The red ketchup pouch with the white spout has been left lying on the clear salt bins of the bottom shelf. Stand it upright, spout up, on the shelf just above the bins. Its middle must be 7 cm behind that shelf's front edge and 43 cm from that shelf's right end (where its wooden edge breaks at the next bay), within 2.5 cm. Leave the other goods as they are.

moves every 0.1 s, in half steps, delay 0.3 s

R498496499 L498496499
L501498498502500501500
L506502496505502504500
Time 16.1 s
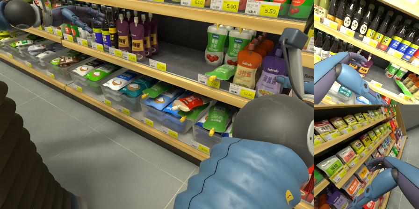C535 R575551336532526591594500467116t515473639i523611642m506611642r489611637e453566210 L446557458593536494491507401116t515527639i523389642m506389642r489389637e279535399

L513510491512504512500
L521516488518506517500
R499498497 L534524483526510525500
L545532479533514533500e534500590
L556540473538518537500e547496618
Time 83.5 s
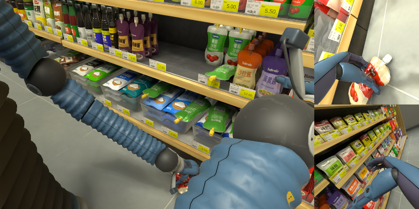C535 R575551336532526591594500467116t515473639i523611642m506611642r489611637e452566210 L529710403494597524404500473052t515501643i523436643m506432643r490430638e418578399

Lt500499500i499506500m500506500r500506500
Lt500499500i499506500m500505500r500506500
L500498500t500499500i499507499m500506499r500506499
Lt500499500i500502499m500507499r500507499
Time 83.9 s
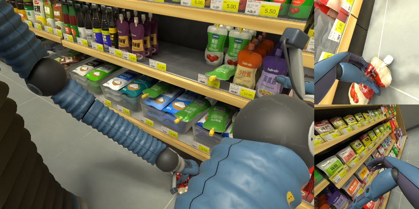C535 R575551336532526591594500467116t515473639i523611642m506611642r489611637e452566210 L530710403494597524404500473049t515502642i524440642m506437642r490434638e418578399

Lt500499500r500507499
Lt500499500m500506499
Lt500496501i499504499m500501499r500502499
Lt500489502i499508497m500502498r500503499
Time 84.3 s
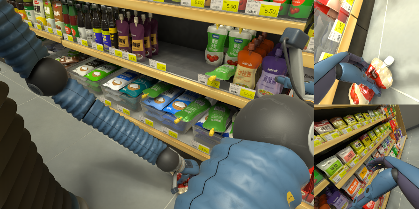C535 R575551336532526591594500467116t515473639i523611642m506611642r489611637e452567210 L530710403494597524404500473047t515504642i523442643m506443643r490439638e418578399

Lt500483504i498511496m500504498
Lt500482504i499510496m500506498
Lt501483503i499509497m500506498
Li499508497
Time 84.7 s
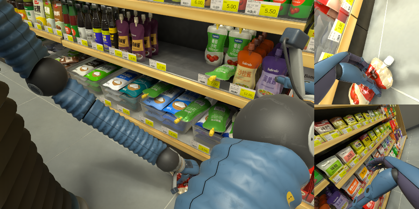C535 R575551336532526591594500467116t515473639i523611642m506611642r489611637e452567210 L530710403493597524404500473043t515502642i523445642m506443642r490439638e418578399

Lt501484502m500506498
Lt501484502i499508497
Li499509498m499506499
Lt501484503m499506499r500503499
Li498509497m499507498
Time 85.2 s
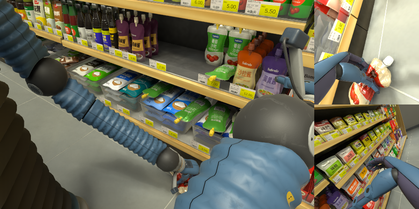C535 R575551336532525591594500467116t515473639i523611642m506611642r489611637e452566210 L530710403493597524404500473034t514496644i523449641m507446641r490440638e418578399

Lt502484502i498509496m500507498
hold
hold
Lt502483502i498509497m500506498
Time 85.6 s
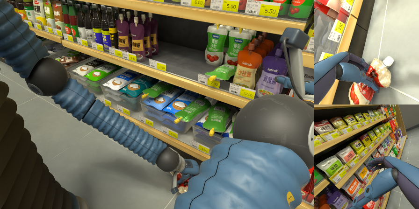C535 R575551336532525591594500467116t515473639i523611642m506611642r489611637e452566210 L530710403493597524404500473030t513495644i523451641m506449642r490440638e418578399

hold
hold
Lt502483502i499510496m499507498
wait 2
Lt502483502m500506498
Lm500506498
Lt502483502
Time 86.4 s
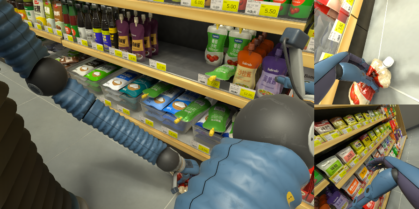C535 R575551336532525591594500467116t515473639i523611642m506611642r489611637e452566210 L530710403493597524404500473026t514493644i523453642m506451642r490441638e418578399

Li497509497
hold
Lt502483502i498509496m500506498
hold
Li498510496
Lt502482502i498509496
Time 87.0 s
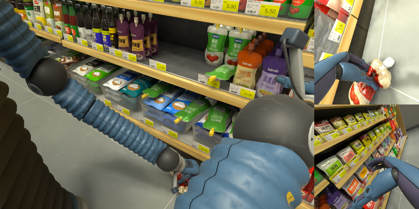C535 R575551336532525591594500467116t515473639i523611642m506611642r489611637e452566210 L530710403493597524404500473025t514493644i522454642m506451642r490441637e418578399

hold
hold
hold
hold
hold
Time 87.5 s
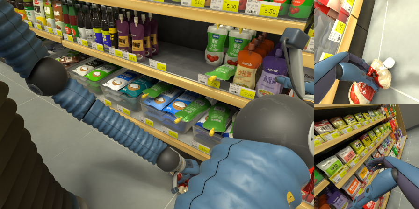C535 R575551336532525591594500467116t515473639i523611642m506611642r489611637e452566210 L530710403493597524404500473024t514492644i523454642m506452642r490441638e418578399

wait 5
Lr500503499
hold
hold
L497500501
hold
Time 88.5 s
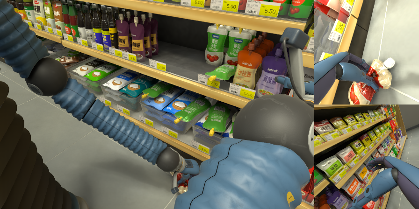C535 R575551336532525591594500467116t515473639i523611642m506611642r489611637e452566210 L530710403493597524404500473024t514492644i523455642m506452642r490441638e418578399

hold
hold
hold
hold
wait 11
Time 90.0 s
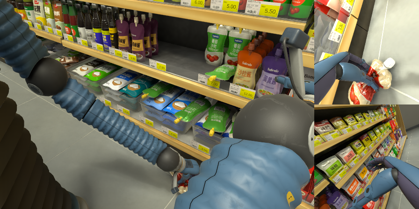C535 R575551336532525591594500467116t515473639i523611642m506611642r489611637e452566210 L530710403493597523404500473024t514492644i523455642m506452642r490441638e418578399

hold
hold
hold
hold
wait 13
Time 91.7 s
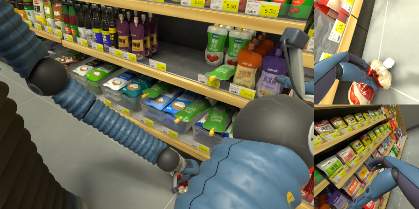C535 R575551336532525591594500467116t515473639i523611642m506611642r489611637e452566210 L530710403493597523404500473023t514492644i523455642m506453642r490441638e418578399

L497500503501500498500
hold
hold
Lm500505498
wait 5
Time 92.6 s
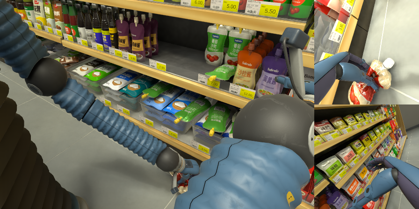C535 R575551336532525591594500467116t515473639i523611642m506611642r489611637e452566210 L530710403494597523404500473023t514492644i523455641m507453642r490441638e418578399

hold
hold
hold
hold
hold
hold
Li498508496
Lm499505498
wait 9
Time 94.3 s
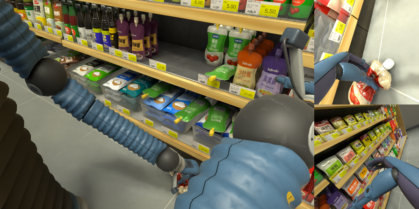C535 R575551336532525591594500467116t515473639i523611642m506611642r489611637e452566210 L530710403494597523404500473022t514492644i523456641m506453642r490441637e418578399

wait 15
L497502503
hold
hold
hold
hold
hold
hold
hold
hold
hold
hold
hold
hold
Lt502483501
hold
Lt502483501i497508497m500506497
Lt502483501i497509497
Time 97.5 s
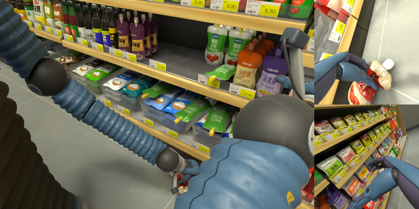C535 R575551336532525591594500467116t515473639i523611642m506611642r489611637e452566210 L530710402494597523404500473021t514491644i523456641m506453642r490441637e418578399

Lt502483502
Lm499507497
Lt502483501i498509496
Lt502483501
hold
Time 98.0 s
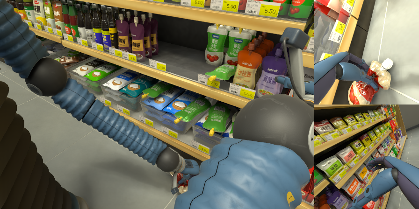C535 R575551336532525591594500467116t515473639i523611642m506611642r489611637e452566210 L530710402494597523404500473019t514489644i522457641m506454642r490441637e418578399

hold
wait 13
L496500505498496499500
L496496505496490498500
L495492502494482495500
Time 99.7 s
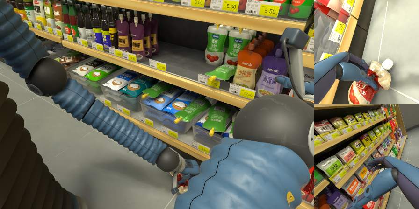C535 R575551336532525591594500467116t515473639i523611642m506611642r489611637e452566210 L530710402494597523404500473018t513489644i522458641m506454642r490441637e418578399

L493486501492476494500
L494482499490472493500t502483501i498509496
L496480498488468492500m500507497
L495478496486468492500t503483501i497510496
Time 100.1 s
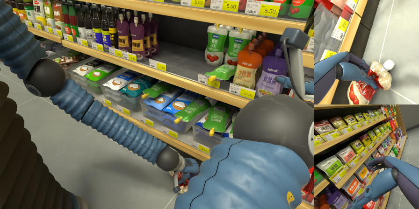C535 R575551336532526591594500467116t515473639i523611642m506611642r489611637e452567210 L529708402494598517408501460017t513488644i523457642m506454642r490442637e415579399

L493476497484466491500t503483501m500508497
L493472497482466487500
L489470495481464485500t503483501i497510495m499508497
L488466497481464480500t503483501m499508497
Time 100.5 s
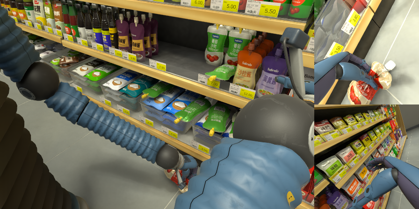C535 R575551336532525591594500467116t515473639i523611642m506611642r489611637e452566210 L528705401497600506419501442015t513486644i523458642m506455642r490442637e410581396

L486466496480464477500
L486468498480466476500t502483501
L485468500483466475500t502482501
L483470499484466473500
